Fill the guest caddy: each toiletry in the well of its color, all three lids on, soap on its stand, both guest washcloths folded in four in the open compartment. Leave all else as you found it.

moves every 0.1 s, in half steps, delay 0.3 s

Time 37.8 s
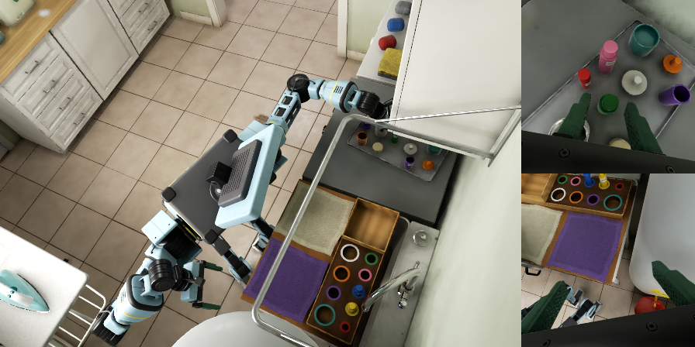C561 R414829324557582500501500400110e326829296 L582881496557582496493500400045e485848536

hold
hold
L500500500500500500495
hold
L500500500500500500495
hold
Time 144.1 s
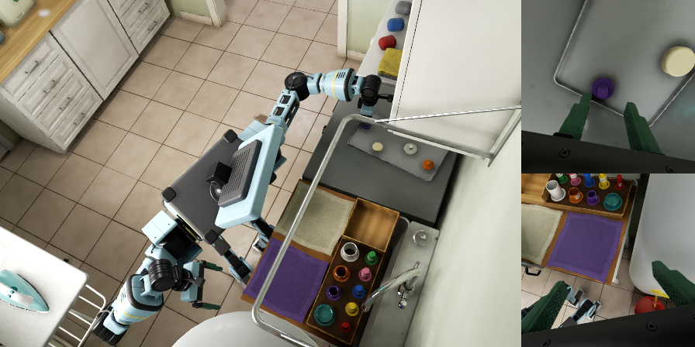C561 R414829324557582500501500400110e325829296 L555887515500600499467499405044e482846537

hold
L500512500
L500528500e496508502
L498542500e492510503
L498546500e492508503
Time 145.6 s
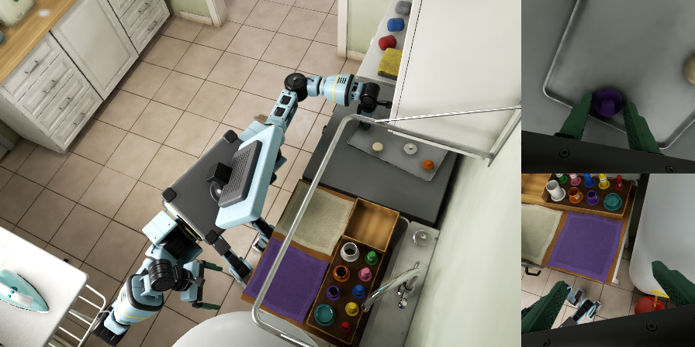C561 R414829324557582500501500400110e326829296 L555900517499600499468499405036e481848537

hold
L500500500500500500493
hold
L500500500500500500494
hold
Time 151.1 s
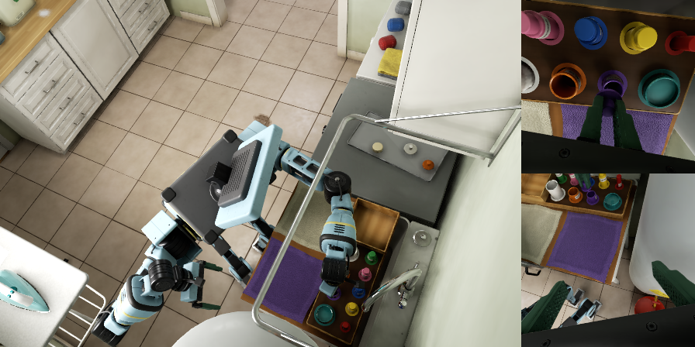C561 R414829324557582500501500400110e326829295 L503876331499600501445500417015e513835406

hold
hold
L500502500
L500504500
L500506500
L500506500
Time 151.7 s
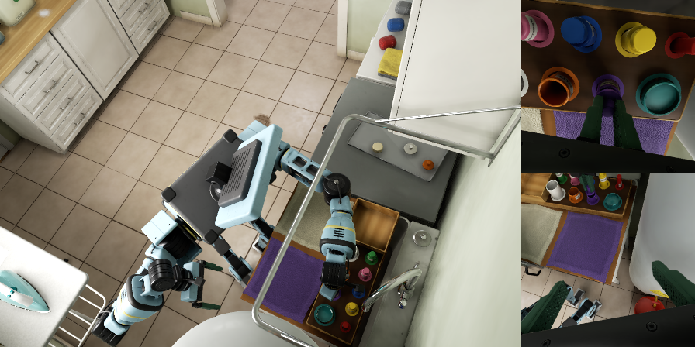C561 R414829324557582500501500400110e326829295 L503880330499600501444500417015e513836406

L500506500
L500506500
L500506500
L500506500
L500508500
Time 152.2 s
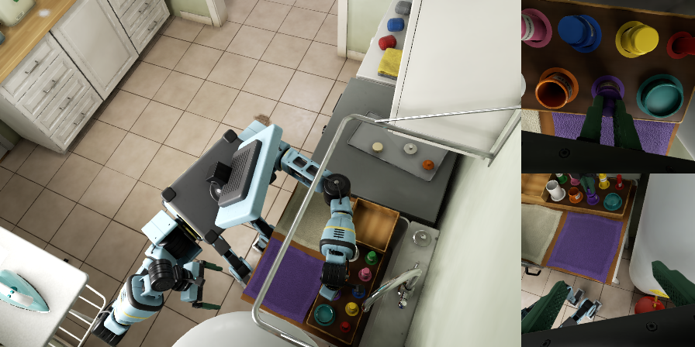C561 R414829324557582500501500400110e326829295 L503882330499600501444500417015e513836406

L500508500
L500506500
L500506500
hold
hold
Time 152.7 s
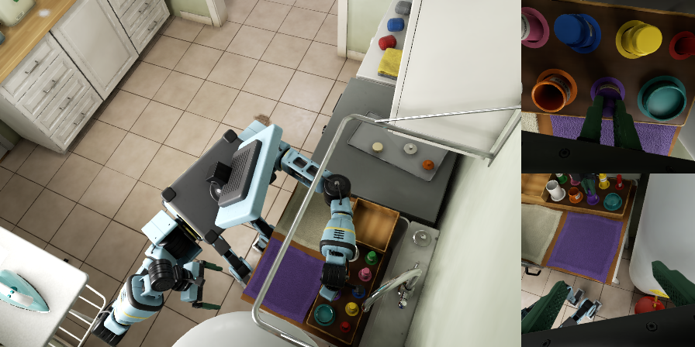C561 R414829324557582500501500400110e326829295 L503884330499600500445500417015e513837406

L500508500
L500512500
L500516500
L500520500
L500524500
L500526500
L500528500
hold
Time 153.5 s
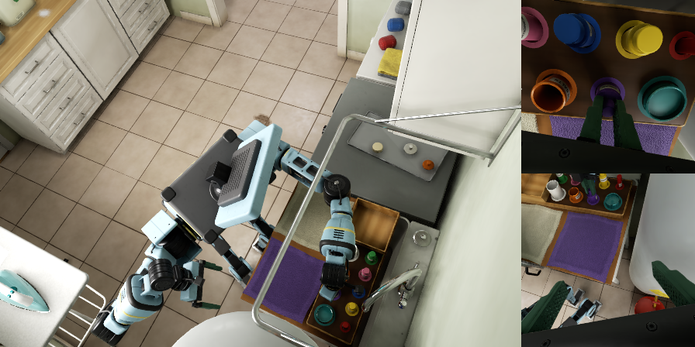C561 R413829324557582500501500400110e326829295 L503884330500600500445500417015e513838406

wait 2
L500518500
L500512500
L500506500
L500500500
L500496500
L500494500
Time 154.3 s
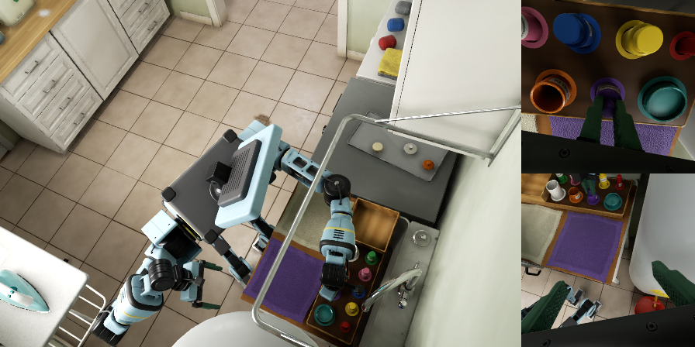C561 R413829324557582500501500400110e326829295 L503884330500600500445500417015e513838406

L500494500
L500496500
hold
L500498500
hold
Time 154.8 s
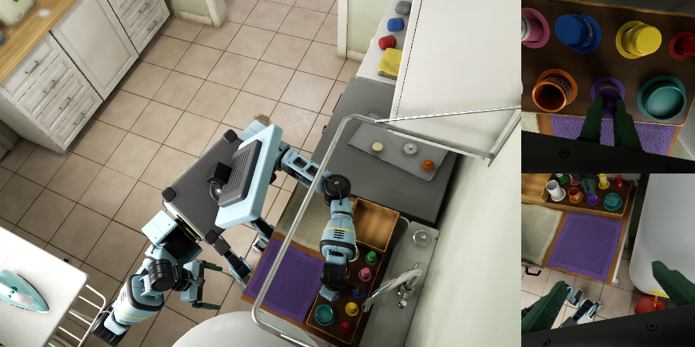C561 R414829324557582500501500400110e326829295 L503883330499600501444500417015e513838406

hold
L500496500
L500492500
L500490500
L500492500
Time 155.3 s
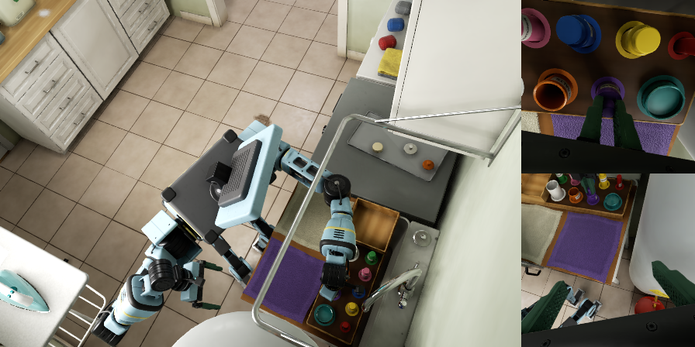C561 R414829324557582500501500400110e326829295 L503883330499600501444500417015e513837406

L500494500
L500498500
L500504500
L500510500
L500512500
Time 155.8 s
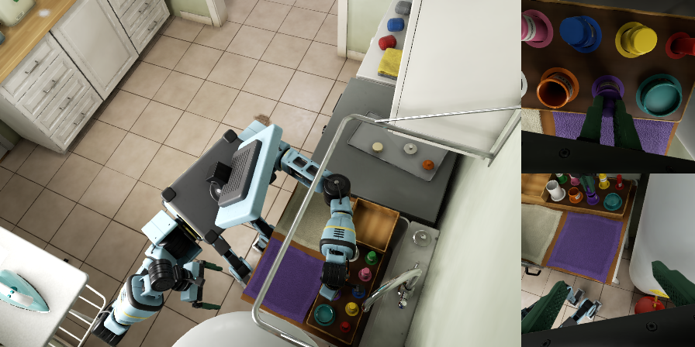C561 R414829324557582500501500400110e326829295 L503881330499600500444500417015e513836406

L500512500
L500512500
L500512500
L500514500
L500514500
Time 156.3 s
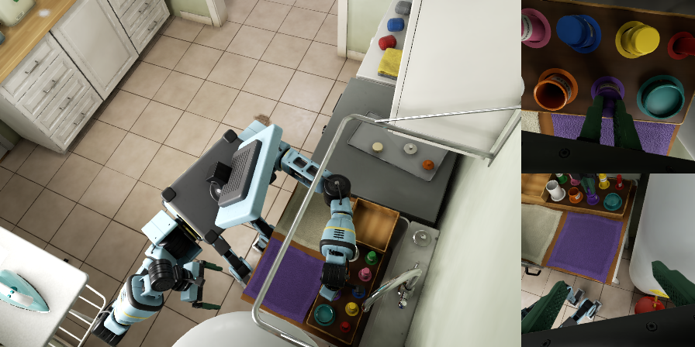C561 R414829324557582500501500400110e326829295 L503883330499600501444500417015e513838406

L500520500
L500524500500500502500
L500530500
L500534500
hold
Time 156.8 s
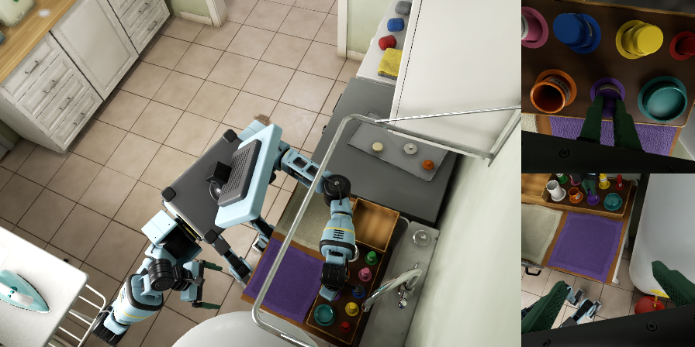C561 R413829324558582500501500400110e326829295 L503884330500600500445500417015e513839406

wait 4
L500528500
L500520500
L500512500
L500506500
L500502500e500492500
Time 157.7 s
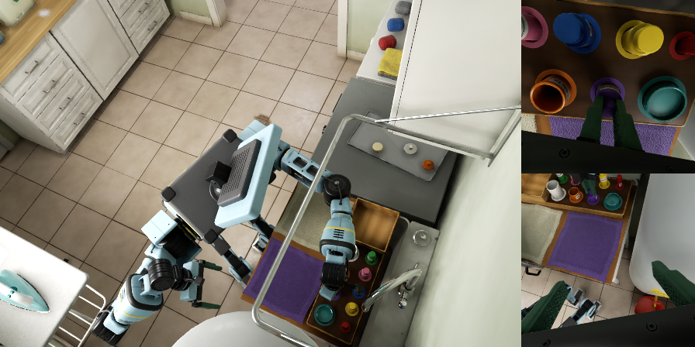C561 R413829324557582500501500400110e326829295 L503884330499600499445499417015e513839406

L500498500
L500496500
L500494500
hold
hold
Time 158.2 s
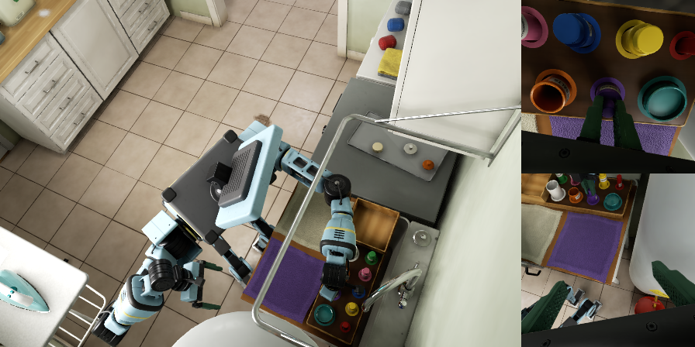C561 R414829324557582500501500400110e326830295 L503884330499600500445499417015e513838406

hold
L500504500
L500506500
L500508500
L500506500
L500502500
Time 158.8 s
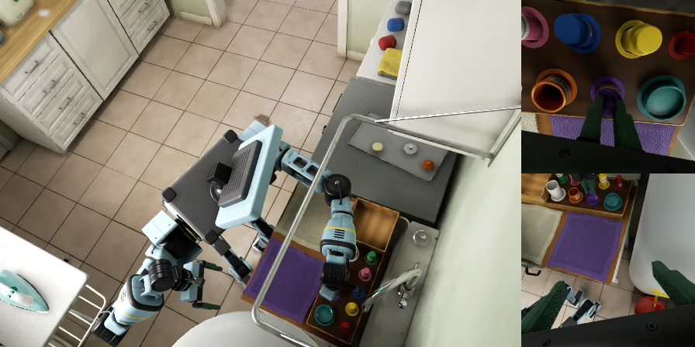C561 R414829324557582500501500400110e326829295 L503884330499600500445499417015e513838406

L500500500
hold
hold
L500500500500500500514
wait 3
L500494500
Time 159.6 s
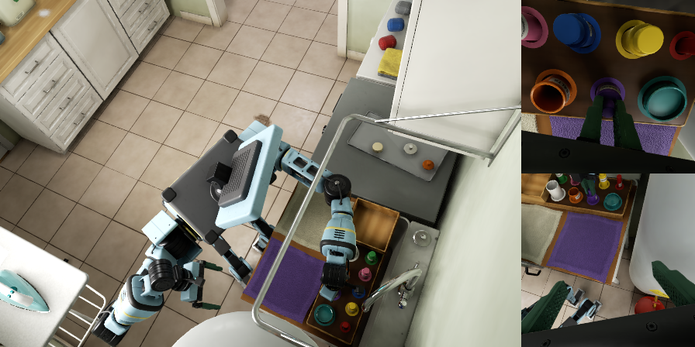C561 R414829324557582500501500400110e326829295 L503884330499600500445499417017e513838406

L500486500
L500476500
L500468500
L500466500
L500474500
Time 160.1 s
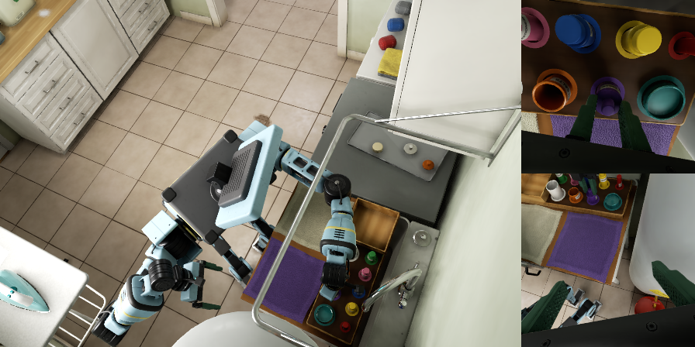C561 R414829324557582500501500400110e326829295 L503883330499600500445499417029e513837406

L500484500
hold
hold
hold
L505498511
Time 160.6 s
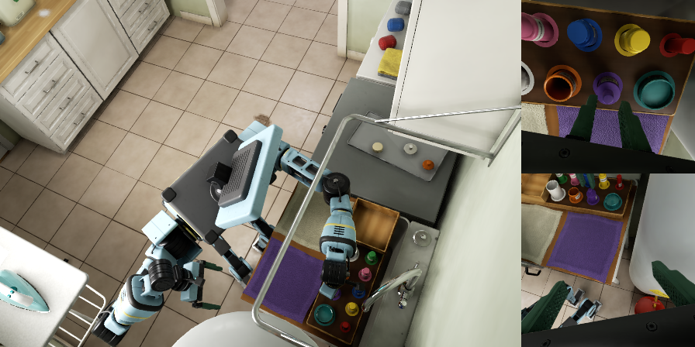C561 R414829324557582500501500400110e326829295 L504876330499600500445499417029e512834406

L509496525500498498500
L516492540500496498500
L520488553498496498503
L526484569498494498500e544490569
L533482582500494498500e545488578
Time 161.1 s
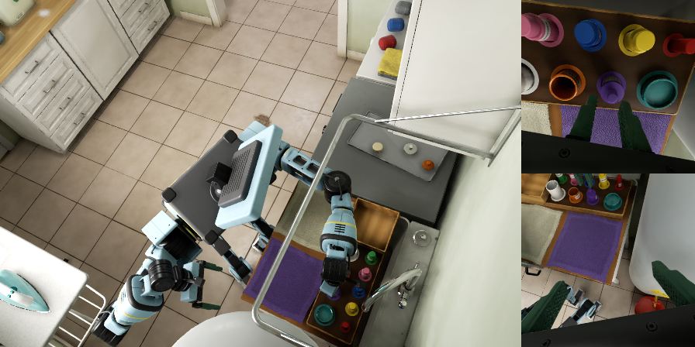C561 R414829324557582501501500400110e326829295 L504875333499600500445500416029e514834408

L536482591500494498500e543494585
L536484593500492498500e538498589
L540482593498492498500e534498594
L544484594498494498503e527500596
L548490592500494496500e520502591
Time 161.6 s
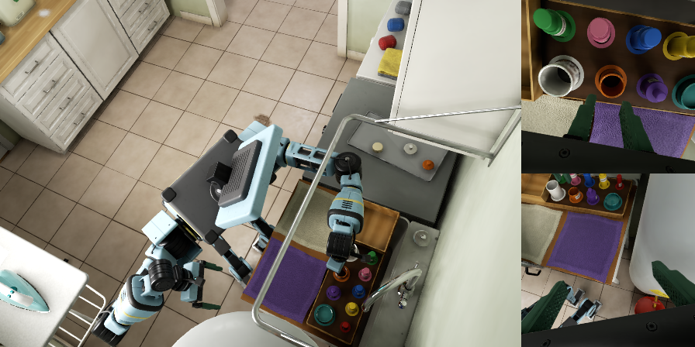C561 R414829324557582501501500400110e326830295 L512871352502600499449500414032e525832427

L550494590500492496500e514502590
L552496588500492498500
L557496587500492498500
L559502585500492496500
L563504584498492496503
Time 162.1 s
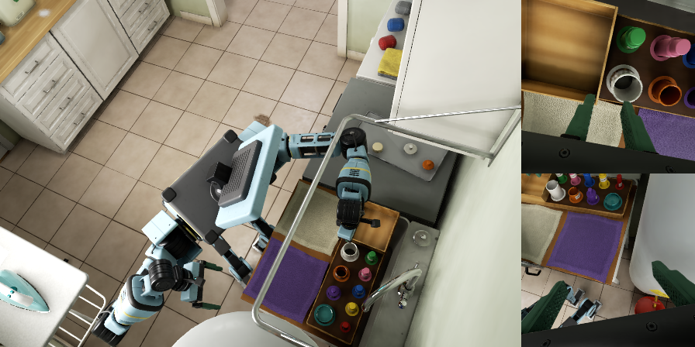C561 R414829324557582501501500400110e326829295 L524868378505600498456500410035e532832453

L563506582498492496500
L565508580500494496504
L567508580500494496500
Re500500500 L567510580500492498500e480506566
L567510580498492498500
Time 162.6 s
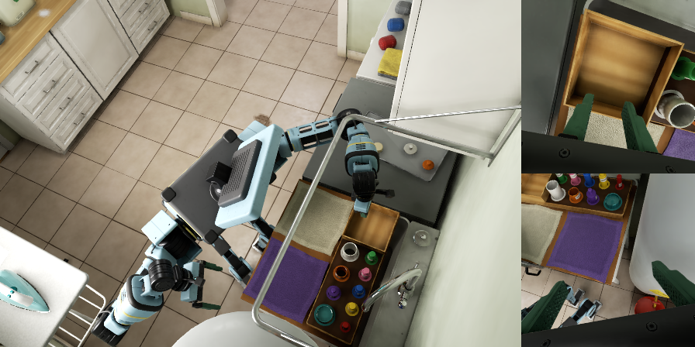C561 R414829324557582501501500400110e326829295 L540868401509600497462500407038e531836477

L566508578498492496500
L568510578500492496503
L570512576500492496500
L572516573498492496500
L574518571498492496500
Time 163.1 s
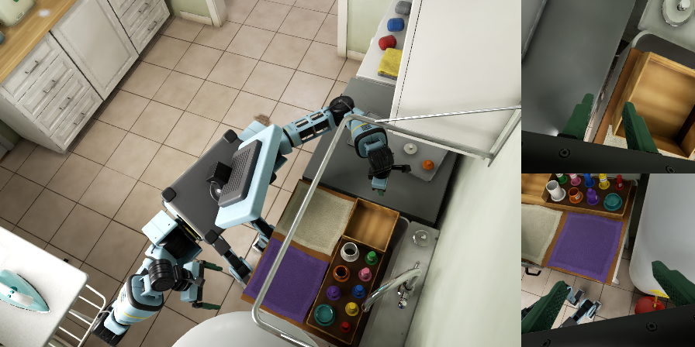C561 R414829324558582500501500400110e326829296 L557870421511599496468500405039e526839494

L577522567498492496500
L580524561498494496500
L582528556500494496500
L583532550501492494500e510500487
L582536542498492496500e513498477
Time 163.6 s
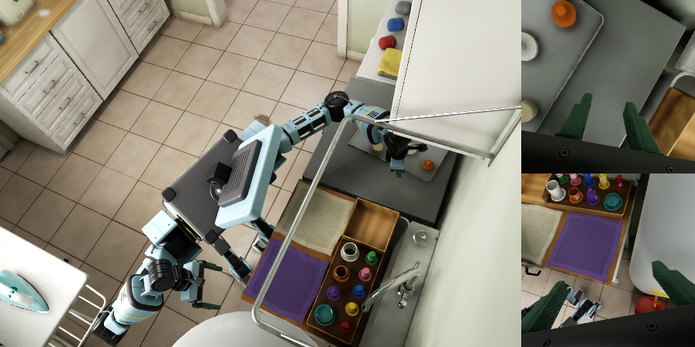C561 R414829324557582500501500400110e326829296 L578875443515599496476500403042e522841502

L578534537498494496500
L567528530500496496500
L554522522500496496500
L539518514
L525512509500498498500
